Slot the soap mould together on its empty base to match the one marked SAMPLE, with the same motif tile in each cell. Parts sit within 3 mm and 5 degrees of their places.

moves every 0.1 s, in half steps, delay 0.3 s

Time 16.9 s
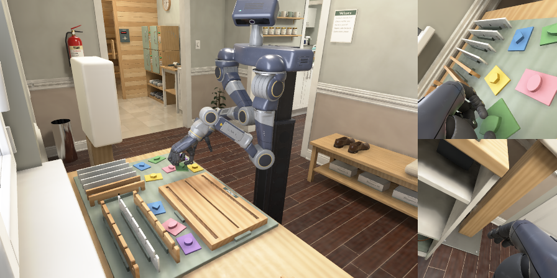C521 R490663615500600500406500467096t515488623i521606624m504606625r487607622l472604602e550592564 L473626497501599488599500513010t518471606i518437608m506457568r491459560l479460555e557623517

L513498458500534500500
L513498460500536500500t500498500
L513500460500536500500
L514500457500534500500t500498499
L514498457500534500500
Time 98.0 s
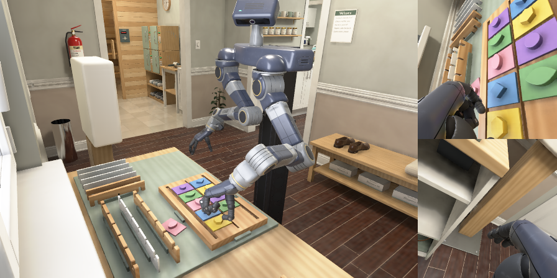C521 R490663615500600500406500467096t515488623i521606624m504606625r487607622l472604602e549592564 L503629421486595471589499454023t516479606i516427608m506456574r490460566l479461560e580603474

L404502505499518503500e440474461
L409510505499516503500e436478469
L428520504499514503500e446486482
L457530503499510503500
L482528504
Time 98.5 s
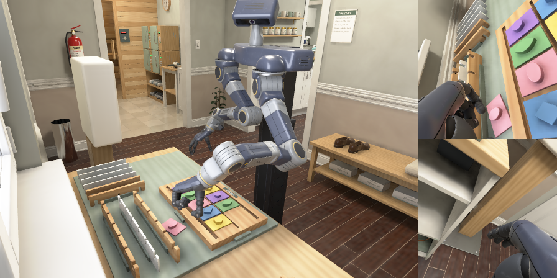C521 R490663615500600500406500467096t515488623i521606624m504606625r487607622l472604602e549593564 L478628422482595474581500441023t516479606i516427608m506456574r490460566l479461560e565595462

hold
L502500504
hold
hold
L499516503t501495500i501505500
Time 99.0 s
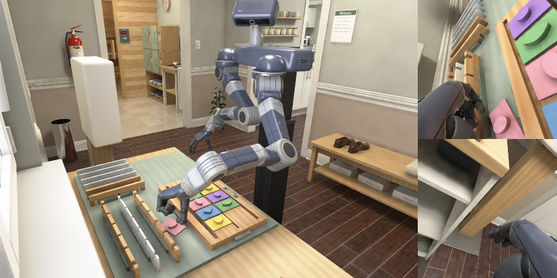C521 R490663615500600500406500467096t515488623i521606624m504606625r487607622l472604602e550593564 L471633423480595475578500438023t516479606i516427608m506456574r490460566l479461560e560595461

L499534503498502501500
L501530502i501505500
L504518503i500505500
L502508504t500499500i500505500
Lt500498500i500505500
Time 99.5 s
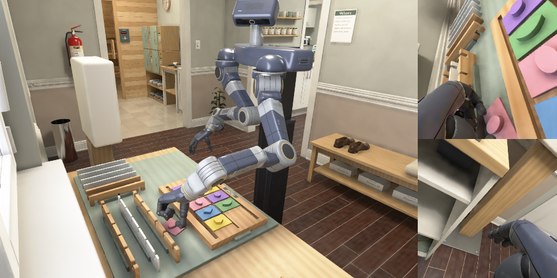C521 R490663615500600500406500467096t515488623i521606624m504606625r487607622l472604602e550593564 L471639423479595475578500437016t517475606i517432608m506456574r490460566l479461560e559597463

L501498502t501497500i501505500
Lt501496500i501505500
Lt500499500i500501499
Lt500499499i500503498m500500499r500500499l500500499
Lm500500497r500500497l500500498
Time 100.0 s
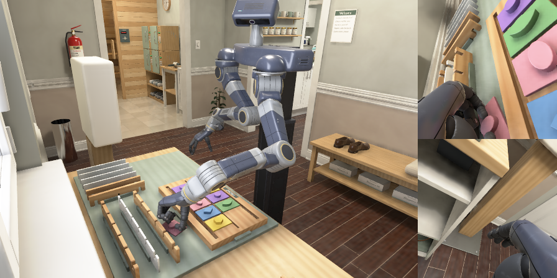C521 R490663615500600500406500467096t515488623i521606624m504606625r487607622l472604602e550593564 L471640423479594475578500437010t517472607i518438608m506456574r490460566l479461560e559598463

Lt500497499i501504499l501500497
Lm500500497r500500497
Lt500498499m500500497r500500497l501499498
L502496504500498500500m500500497l500499498
L502482504500496500500
L502462504500492500500m500500498r499499499l500499499
L511446504500480500500
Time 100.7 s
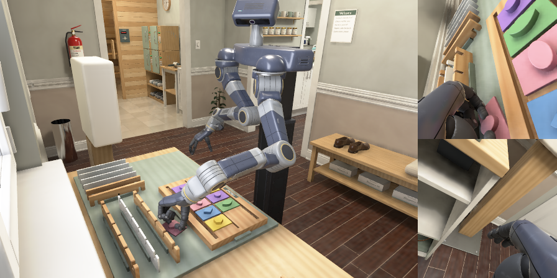C521 R490663615500600500406500467096t515488623i521606624m504606625r487607622l472604602e550593564 L471640423479594475578500437009t518471606i518438608m506456569r490460562l479461556e560598463

L524440508500468500500e537502506
L542454513500464500500
L555472513500464500500
L560488513500462500500
L558496514500462500500
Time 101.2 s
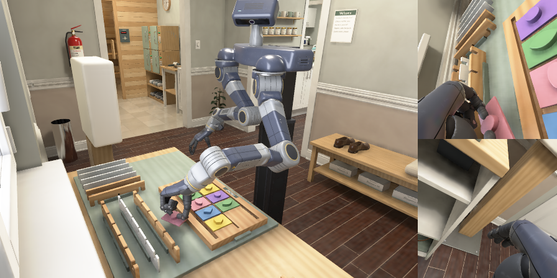C521 R490663615500600500406500467096t515488623i521606624m504606625r487607622l472604602e550592564 L475628423485594471588500453009t518471606i518438609m506456567r490459560l479459555e567599465

L556498514500462500500
L558498514499462498500
L558498514501464497500e524526548
L557498512500464500500e507532555
L557498512500462500500e485542568
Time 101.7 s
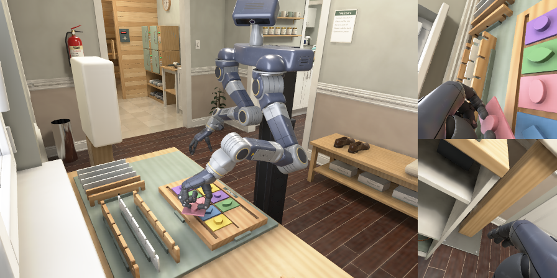C521 R490663615500600500406500467096t515488623i521606624m504606625r487607622l472604602e550592564 L492626426495594467599501488009t518471606i518438609m506456567r490459560l479459555e577608479

L558498514501462497500e468542574
L558500514501462497500e460536576
L560504513499462498500e459532574
L564508513499464498500e457526575
L564514513501466497500e459520574
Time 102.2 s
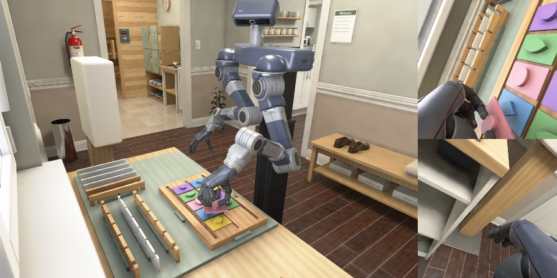C521 R490663615500600500406500467096t515488623i521606624m504606625r487607622l472604602e550592564 L508626429507595468597500524009t518471606i518438609m506456567r490459560l479459555e572619499

L546526511501472497500e465510564
L526532507499480498500e474506551
L512520505
L504506503500498500500
hold
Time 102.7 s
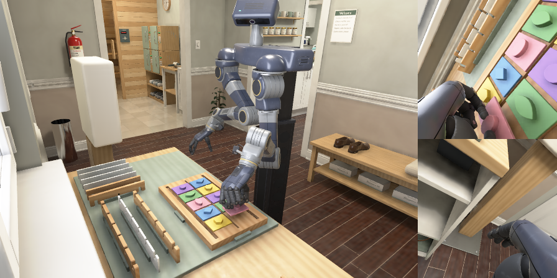C521 R490663615500600500406500467096t515488623i521606624m504606625r487607622l472604602e550592564 L523631432517595473585500553009t518471606i518438609m506456567r490459560l479459555e562623517

hold
L501504502
L500508500501502502500
L500506500
L501502502
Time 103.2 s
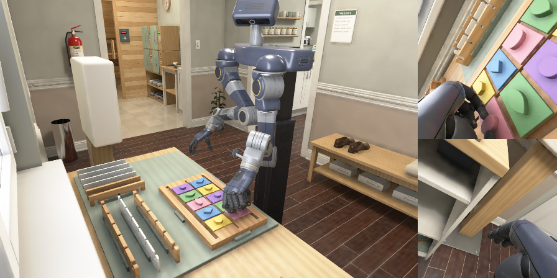C521 R490663615500600500406500467096t515488623i521606624m504606625r487607622l472604602e550592564 L524633432518595473583500555009t518471606i518438609m506456567r490459560l479459555e562623519

hold
hold
hold
L501500502t500499500i500502499
Lt500500501i500501500
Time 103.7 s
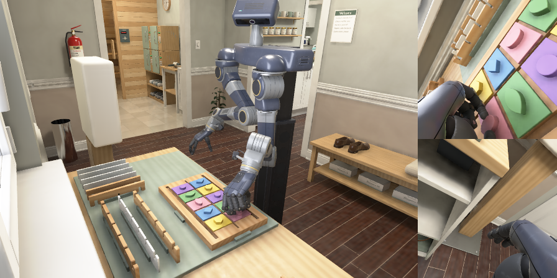C521 R490663615500600500406500467096t515488623i521606624m504606625r487607622l472604602e550592564 L524634432517595473584500555009t518471606i518438609m506456567r490459560l479459555e562623519

Lt500502500i500498500
Lt500504501i500497500
Lt500504500i500496500
Lt499504500i499494500m500500502r500500501l500501501
Lt499501499i499496499m500500504r500500502l500500502
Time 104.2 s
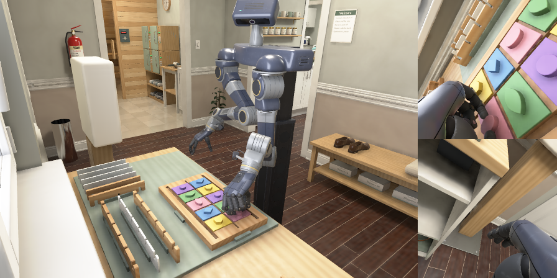C521 R490663615500600500406500467096t515488623i521606624m504606625r487607622l472604602e550592564 L524634432517595473584500555011t518472607i518436609m506456567r490459560l479459555e562623519

Lm500500505l500500502
Lm500500505r500500502l500500502
L501496502r500500502
L501494502r500500502l500500502
L502492504r500500502
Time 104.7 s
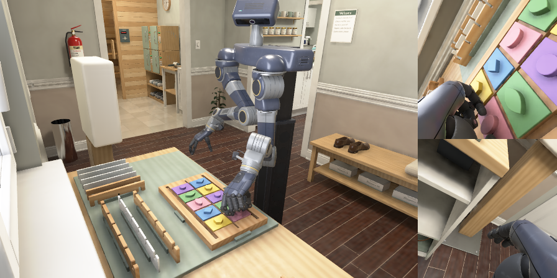C521 R490663615500600500406500467096t515488623i521606624m504606625r487607622l472604602e550592564 L524634432517595473584500555017t517475606i517431608m506456571r490459562l478460556e562623519

L502482504r500500502l501500501
L501464502l501501501
L501452502
L501446502e505496460
L501458502e501496466
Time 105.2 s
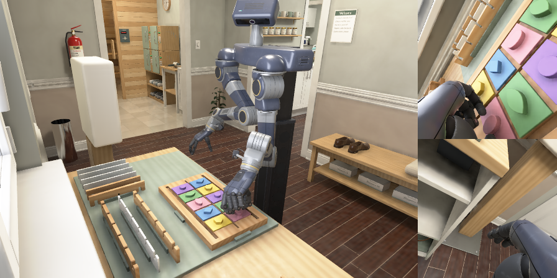C521 R490663615500600500406500467096t515488623i521606624m504606625r487607622l472604602e550592564 L524631432517595473584500555017t517475606i517431608m506456574r490459565l478460559e563623516

L501480502e503498483
hold
hold
hold
L477502512503500501500t500504500i500496500
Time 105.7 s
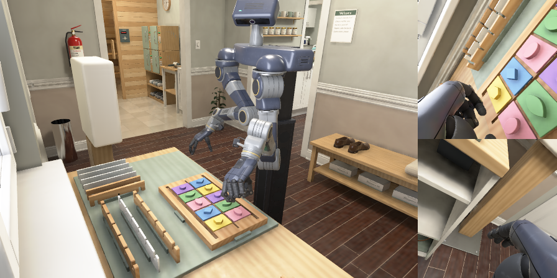C521 R490663615500600500406500467096t515488623i521606624m504606625r487607622l472604602e550592564 L524622432517595473584500555017t517475606i517431608m506456574r490459566l479461559e564622509

L451504522506500504500
L431508532511498508500
L416512537514496511500
L410512540514496511500
L414512538513498509500
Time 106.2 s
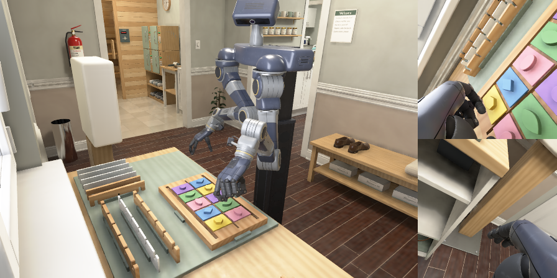C521 R490663615500600500406500467096t515488623i521606624m504606625r487607622l472604602e550592564 L514623436514597478583500555022t517479606i517427608m506456574r490459566l479461559e563622508

L428512531511500508500
L447512524507500505500
L472508516
L493500508501500502500
hold
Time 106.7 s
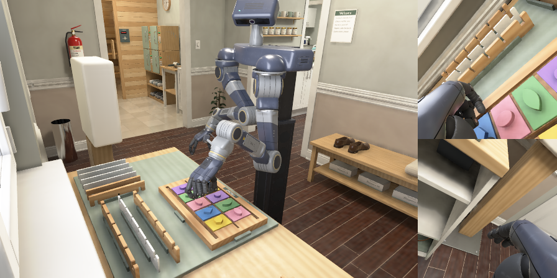C521 R490663615500600500406500467096t515488623i521606624m504606625r487607622l472604602e550592564 L493628445508599490582499557023t517479606i517427608m506456574r490459566l479461559e560621502

L503498501
L503502501t500496500i500504500
L504518500t500495500i500505500
L505532502499500503500i500505500
L504528503i501505500
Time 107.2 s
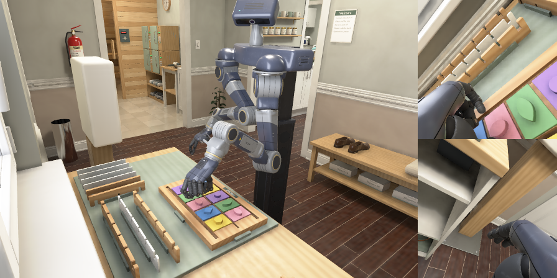C521 R490663615500600500406500467096t515488623i521606624m504606625r487607622l472604602e550592564 L492628446507599490582500557022t517479606i517428608m506456574r490459566l479461559e560621503

L504516503i501505500
L503508501t501498500i501505500
L501504502t500497500i500505500
Lt500496500i500505500
Lt500498500i500503500
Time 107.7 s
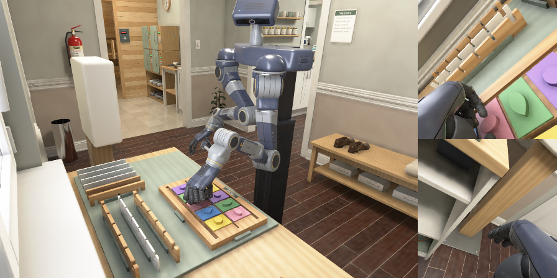C521 R490663615500600500406500467096t515488623i521606624m504606625r487607622l472604602e550592564 L492634446506599490582501557013t517474606i518436608m506456574r490459566l479461559e561623509

Lt500499499i500502499
Li501502498m500500497r500500497l500500497
Lt501497499i501504498
Lm500500497r500500497
Lm500500497r500500497l501499498
hold
